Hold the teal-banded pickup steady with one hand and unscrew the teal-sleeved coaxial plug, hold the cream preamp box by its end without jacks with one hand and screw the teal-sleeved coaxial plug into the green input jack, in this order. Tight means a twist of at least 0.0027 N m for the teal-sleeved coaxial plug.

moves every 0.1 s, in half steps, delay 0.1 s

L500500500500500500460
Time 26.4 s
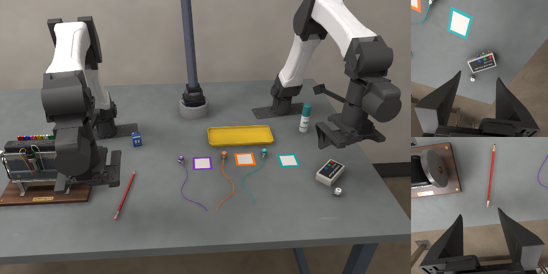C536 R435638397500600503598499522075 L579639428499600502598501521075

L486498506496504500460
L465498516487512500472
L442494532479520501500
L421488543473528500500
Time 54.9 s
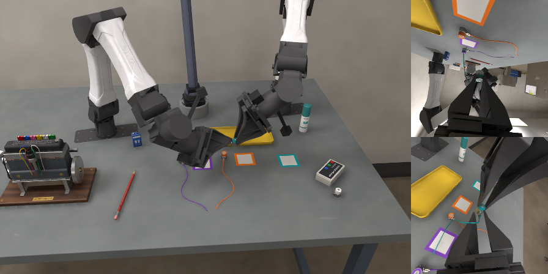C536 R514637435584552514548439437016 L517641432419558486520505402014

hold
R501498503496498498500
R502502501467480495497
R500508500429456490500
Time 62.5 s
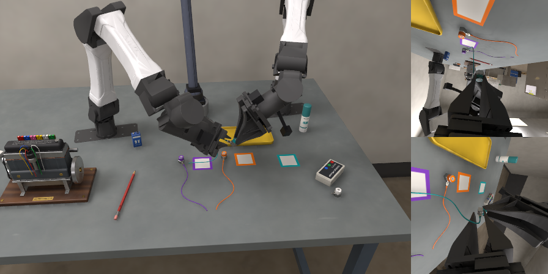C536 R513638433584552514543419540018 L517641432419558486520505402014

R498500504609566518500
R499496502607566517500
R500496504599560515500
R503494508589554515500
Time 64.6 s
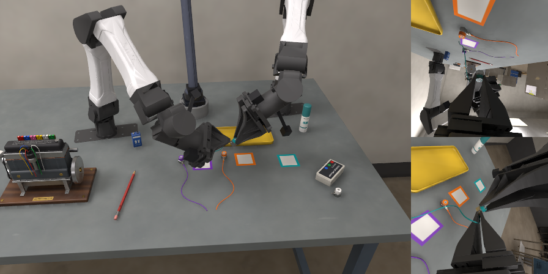C536 R514638434585552513553416488005 L517641432419557487520506402014

R501494498393432481500
R500494500393432481500
R499496502393432483500
R498496504393434483500
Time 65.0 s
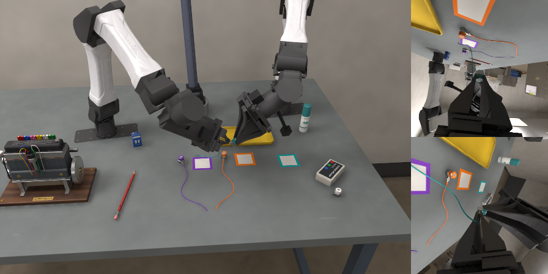C536 R514638433585552513532431566005 L517641432419557487520506402014

R499494502393434481500
R501494503393434481500
R500494504393434481500
R500494504393434483500
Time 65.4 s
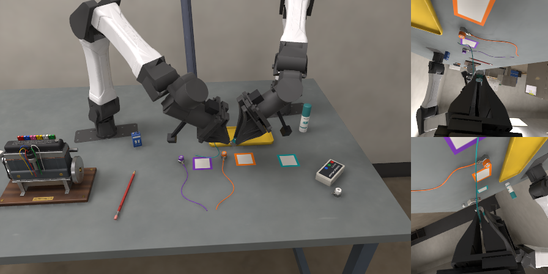C536 R514637433585551512489493599005 L517641432419557487520506402014

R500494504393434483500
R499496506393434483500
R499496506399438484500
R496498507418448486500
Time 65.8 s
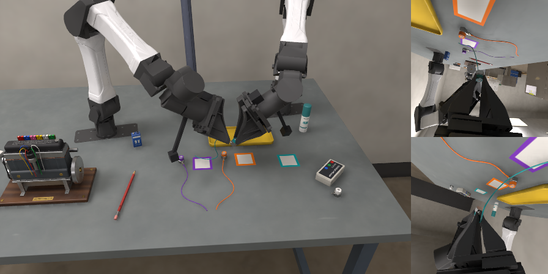C536 R514636433585551512455559567005 L517641432419557487520506402014

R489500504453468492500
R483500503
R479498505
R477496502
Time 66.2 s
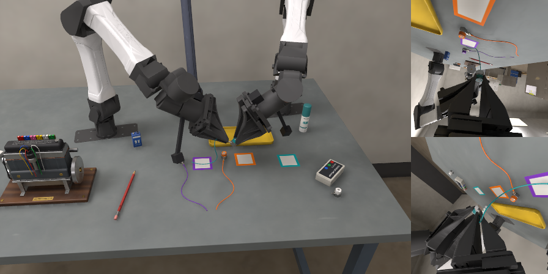C536 R513635433585551513448577538005 L517641432419557487520506402014

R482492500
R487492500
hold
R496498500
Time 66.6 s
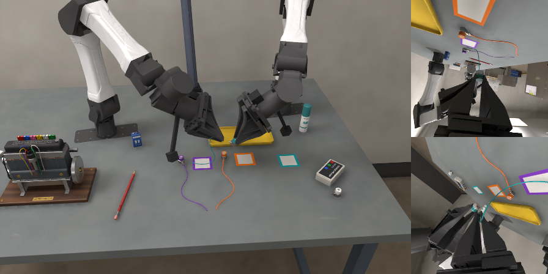C536 R510634433585551513448576539006 L517641432419557487520506402014

hold
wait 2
R492490498 L506498501500490496500
R486482497498500499500 L514500507504476488500
R478474494 L527504518509462482500
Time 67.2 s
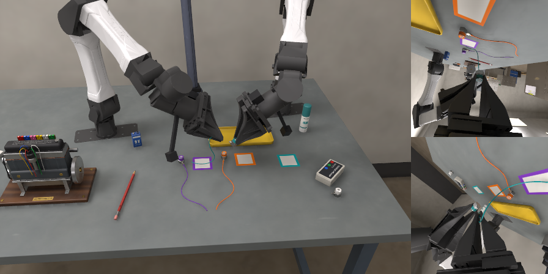C536 R509634433585551513448576539005 L517641432420558485522506403014

R474470494 L532508525513456478500
R470470492498500499500 L540512533519450476500
R470470492496500498500 L544512537521448475500
R473472491 L546514538520448474500
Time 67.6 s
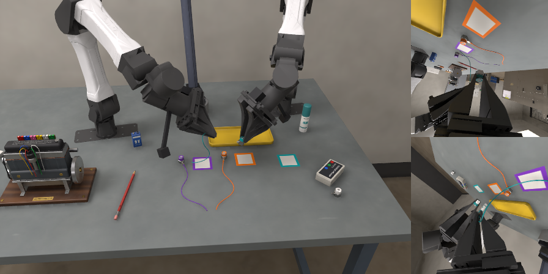C536 R504630432585552513448576538005 L523643436435570471548509413014

R473474491 L545516535520448474500
R476478495498500499500 L544518533518448473500
R479480497 L544518533517448475500
R486484497 L544524537520448474500
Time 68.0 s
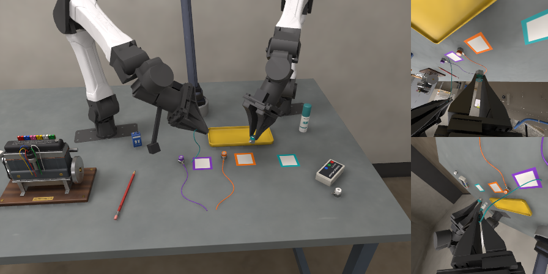C536 R499626430585552512448577538005 L532646442460583462576507436014

R490486497 L544530537520450474500
R495490497498498499500 L537542529515456478500
L526554520510468485500
L516558512506480492500
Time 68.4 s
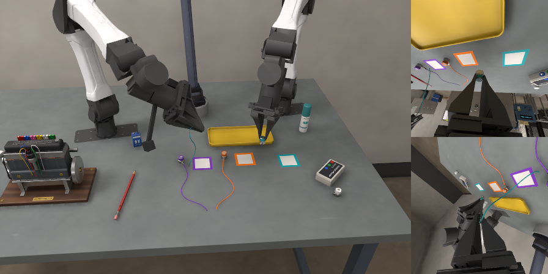C536 R497625430585552512448577537005 L540651448486592463593499463014

R500494500 L506552505
L500536500
L498524499
L500516500
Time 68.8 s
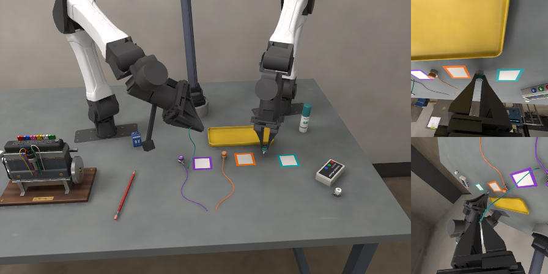C536 R497625430585552512448577537005 L542661449493593465596497471014

L501512498500500500522
hold
L500504500
hold
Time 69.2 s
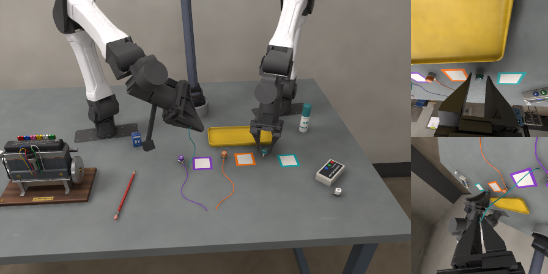C536 R497625430585552512448577537005 L542663449492593465596497471036

hold
hold
L500470500
L504438497498502499530
L519416485499506502500
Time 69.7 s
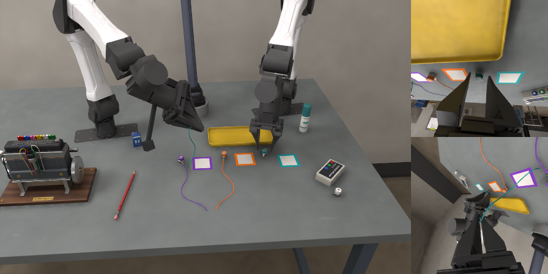C536 R497625430585552512448577537005 L542660450493594465596497471036

L536418471501514503500
L563446458505520503500
L580474450507528504500
L593498443509534504500
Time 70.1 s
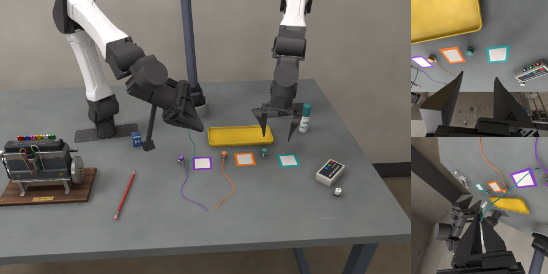C536 R497625430585552512448577537005 L550647443488594467592498462066

L595508442506536505500
L599512439505534504500
L596514440503534504500
L586516447503530504500
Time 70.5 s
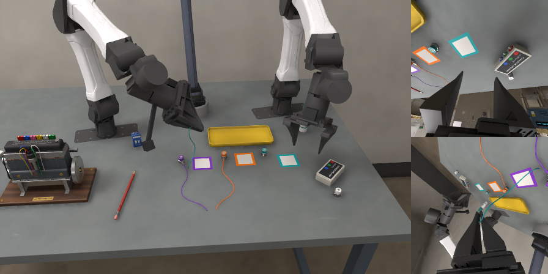C536 R497625430585552512448577537005 L568648432480595475582502443066

L573520456503526504500
L550524471501518503500
L528526485
L510518494
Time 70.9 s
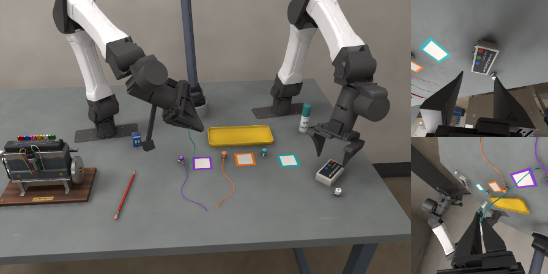C536 R497625430585552512448577537005 L579652425475595480572504431066

L504512493
L502510496
hold
hold
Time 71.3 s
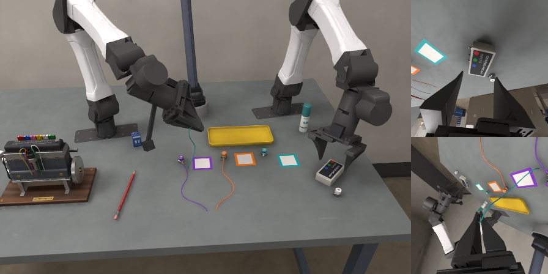C536 R497625430585552512448577537005 L580654424475595479572504431066

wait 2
L490512493502502501500
L482520487
L478530482501502498500
L478534482
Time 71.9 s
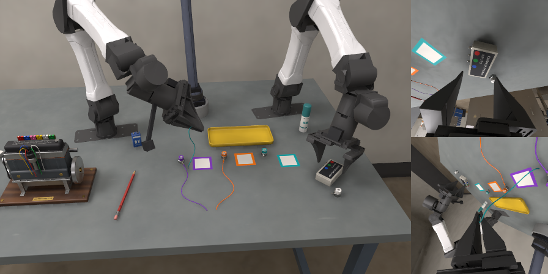C536 R497625430585552512448577537005 L578656423475595480572505430066

L483536489
L491534496
L496530498
L498524499
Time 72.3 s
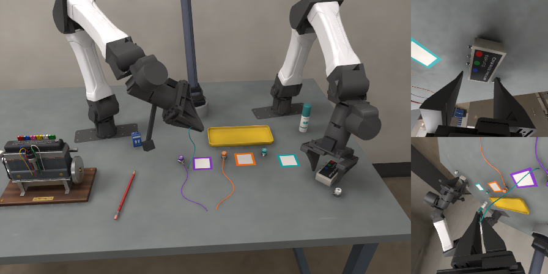C536 R497625430585552512448577537005 L576662421475595480571503430066

L500516500
hold
hold
L498506504502500501460
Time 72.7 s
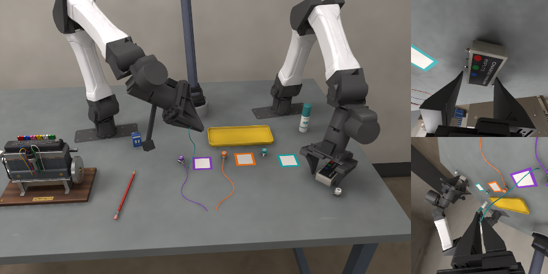C536 R497625430585552512448577537005 L576664420475595479571503430066

L499506502502500501460
L496504503503502499460
L497504501503502499460
L501504503502500501490
L501504503500500500490
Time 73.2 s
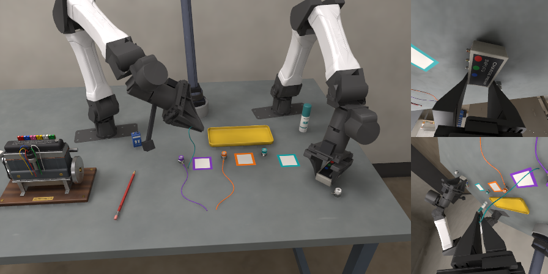C536 R497625430585552512448577537005 L576664420475595480571504430043

L497504501501502498490
hold
L501504503502500501500
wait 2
R505498498501502503500 L497474501500502500500
R509502495501506507500 L493446501502498501500
R510502489500510509500 L468432498505488509500
R511498487500510509500 L436434491506478519500
R512494484500512509500 L408446484507468526500
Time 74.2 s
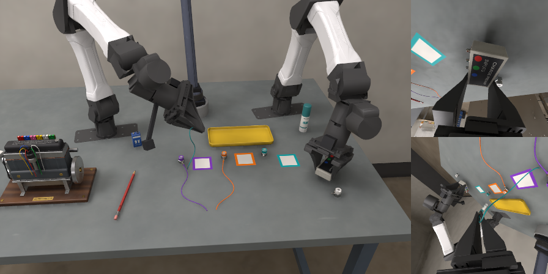C536 R498625429583555509446575539005 L574658421474595482573507432043

R514492480500514509500 L399454479508462529500
R522492477500514509500 L394464475507460530500
R530496475498514508500 L393472472506460532500
R532502480497510505500 L393476477508460533500
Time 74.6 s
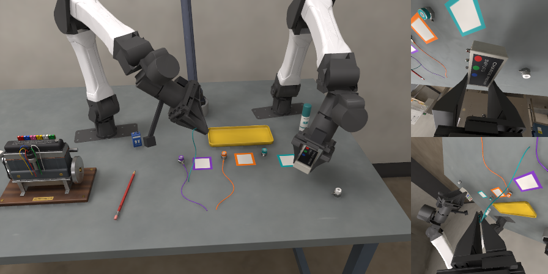C536 R500624426580560503445572543005 L556650419462590481584525451043

R529510487498508504500 L392474480510460534500
R525516494501504503500 L392476485511460532500
R523520498501502503500 L393476483511460532500
R521518499 L402476483509464531500
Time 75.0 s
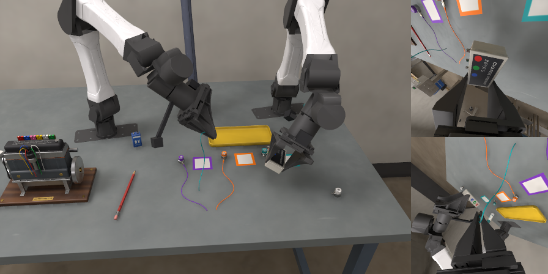C536 R505626423578562498445570546005 L537647415450583475586544476043

R519512498 L415474483506470528500
R516510499 L433476487505478522500
R515510501 L451480491501484516500
R513510500 L469484496499490511500
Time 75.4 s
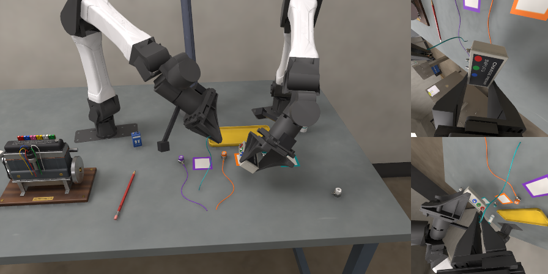C536 R509629423578563498445570546005 L522645412444577469581558497043

R509510500
L491486496
hold
hold
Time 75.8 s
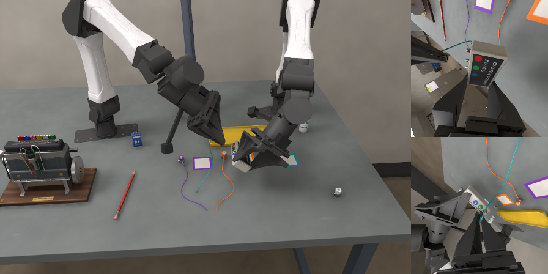C536 R510630423578563498445570546005 L518645412443575468579561502043

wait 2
R506506501
R510510503
R513514504
R515516505499500497500
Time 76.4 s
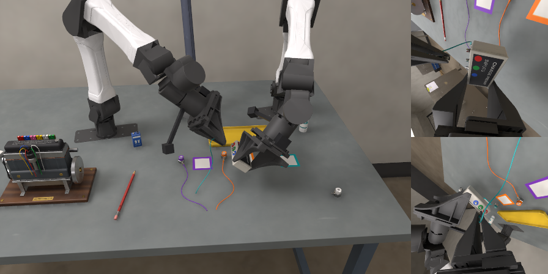C536 R511631423578563498445570546005 L518645412443575468579561502043

R515516505
R514514503
R513508500
R510502498500502500500
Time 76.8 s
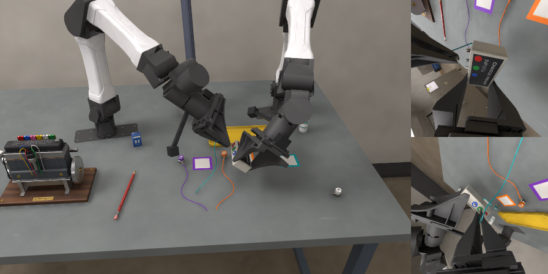C536 R514633424579561498446571545005 L518645412443575468579561502043

R508498497
R506496496499500497500
R505498498
hold
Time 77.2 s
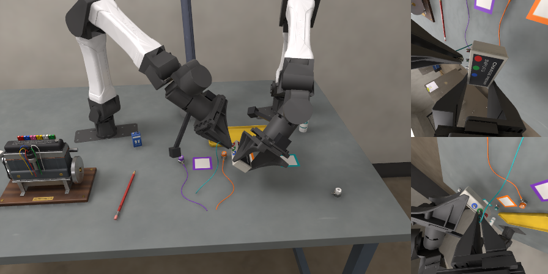C536 R515633424579562497446571546005 L518645412443575468579561502043

hold
hold
R501506498501500498500
R500510500
R504510502
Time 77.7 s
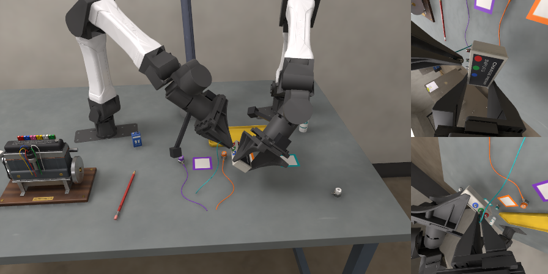C536 R515633424579561497447571546005 L518645412443575468579561502043

R507506504
R506504501
R507502499
R507502499
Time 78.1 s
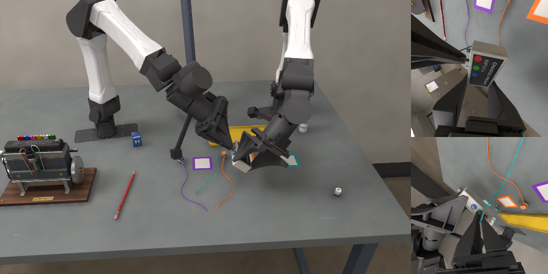C536 R516634424579561498447571546005 L518645412443575468579561502043

R507502499
R509502500
hold
hold
L492484498497502505500
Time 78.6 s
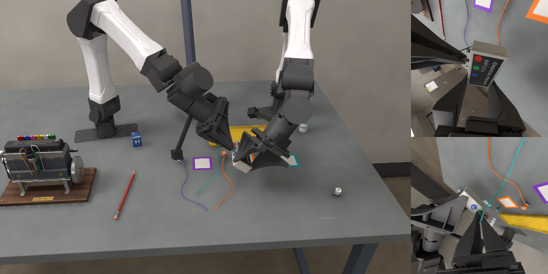C536 R516635424579561498447571546005 L519645412443576467580560502043

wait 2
R504504497539528497500
R500508496580556497500
R501510498604574498500
R500510500607578499500
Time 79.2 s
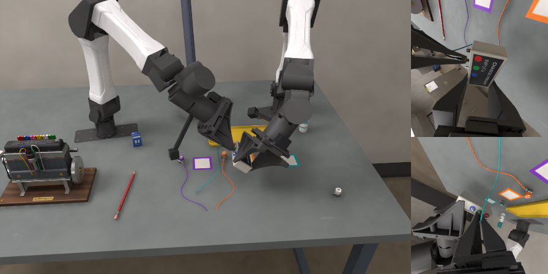C536 R516635423580560498462552576005 L519645412443576467580560502043

R500508500609580500500
R500506500607580499500
R503504499606578498500
R503502499606578498500
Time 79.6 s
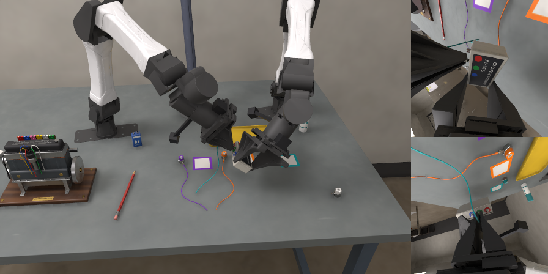C536 R515636423580560499512487598005 L519645412443576467580560502043

R500504500606580498500
R499506502607580499500
R499500502606580498500
R499494502606580497500
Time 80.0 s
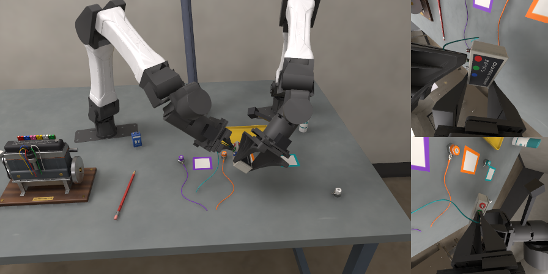C536 R515637424580560499552431550005 L519645412444576467580560502043

R500492500606580497500
R502492501606580497500
R503494504601576498500
R505494504588568499512
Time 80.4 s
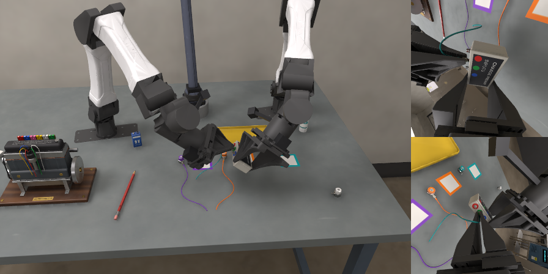C536 R515636425580560499556425465005 L519645412443576467580560502043

R503496499556546499500
hold
hold
R501498503494496499500
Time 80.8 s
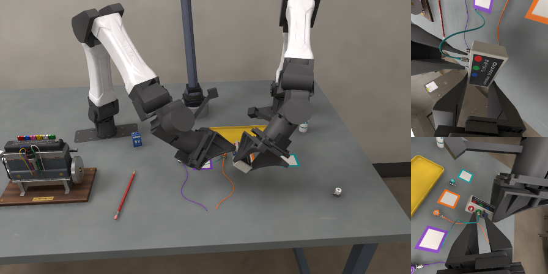C536 R516636425580560498542442430017 L519645412443576468580560502043

R496498500462470499500
R491498496428444502500
R495498496403424502500
R499500497394418502500
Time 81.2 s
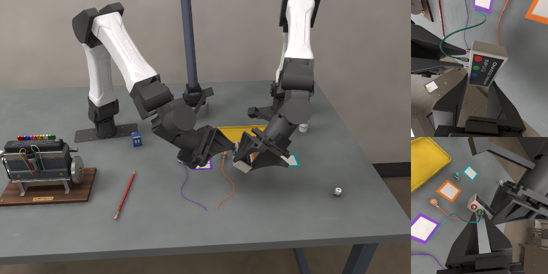C536 R515636425580560499555426461017 L519645412443576468580560502043

R500500496391418500500
R502496496391420500500
R502494496391420500500
R502492496393420501500
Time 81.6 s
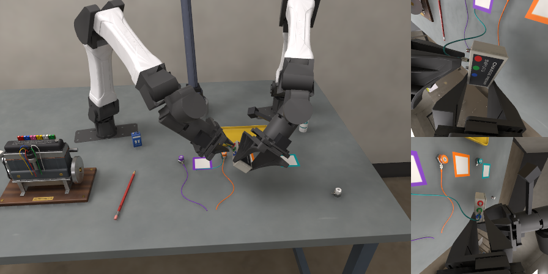C536 R515636424580560499553430547017 L519645412443576468580560502043

R504490497391420500500
R506488496392420498500
R504488497392420498500
R501492498391420500500
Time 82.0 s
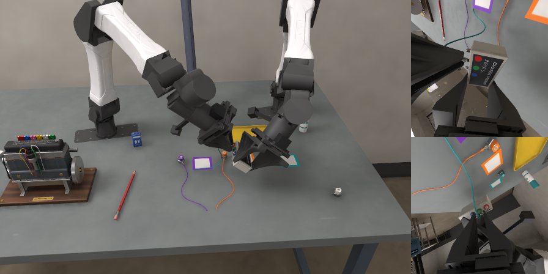C536 R515635424580560499513485598017 L519645412443576468580560502043

R502496501391420500500
R504498502393422501500
R504498502402428501500
R501496503415438501500
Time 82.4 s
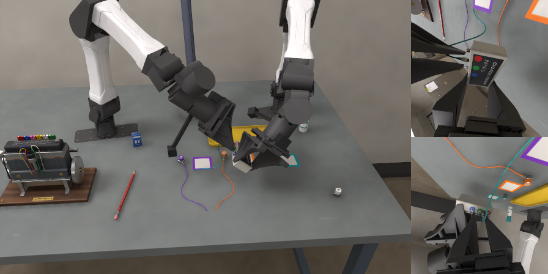C536 R516634424580560499464551578017 L519645412443576468580560502043

R501494503441458498500
R501494503468476498500
hold
R502498501494496499500
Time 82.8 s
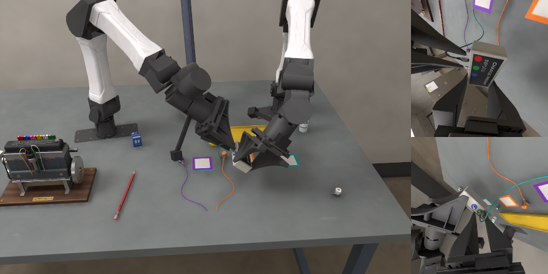C536 R516634424581559499448572546017 L519645412443576468580560502043

R501498503
hold
hold
R500498500500500500489
hold
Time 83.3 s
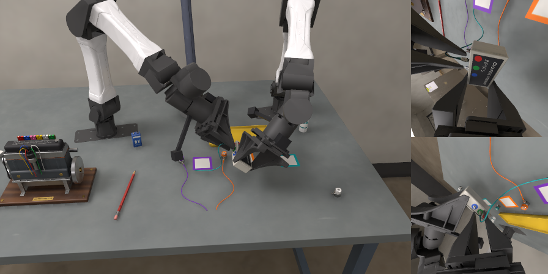C536 R516634424581559499448572545017 L519645412443576468580560502043

R501496503
hold
R500498500504504500500
R499504497537530502497
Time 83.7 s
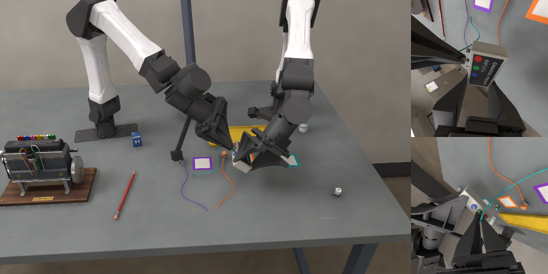C536 R515634424580559499447572545005 L519645412443576468580560502043

R499510497576558504500
R498510499600576505500
R500510500608580502506
R500510500609582500500
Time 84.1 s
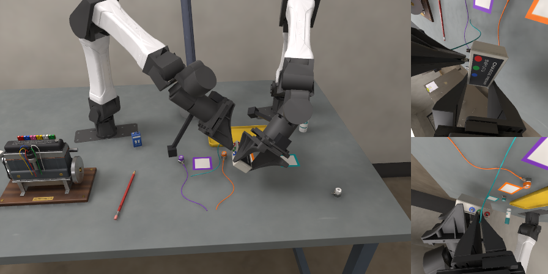C536 R515635423579561498472539588005 L519645412443576468580560502043

R499508502609582500500
R499508502608582502500
R499506502606582501500
R500506500605582500500
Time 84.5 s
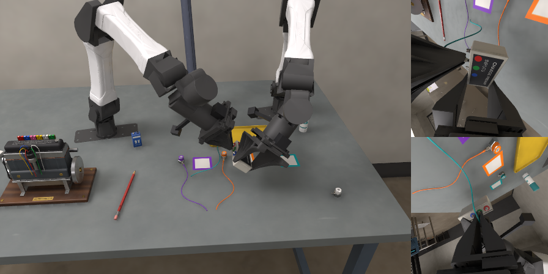C536 R515636424579561499524470592005 L519645412443576468580560502043

R500506500606584498500
R500500500606582497500
R500494500605582496500
R500492500605582496500
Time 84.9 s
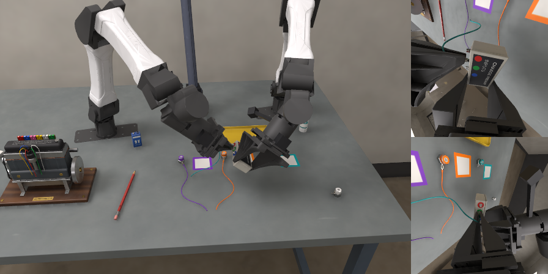C536 R515636424579561498559424528005 L519645412443576468580561502043

R500494500602580497500
R502496501597576498500
R504498502586568498512
R503498499556546499500
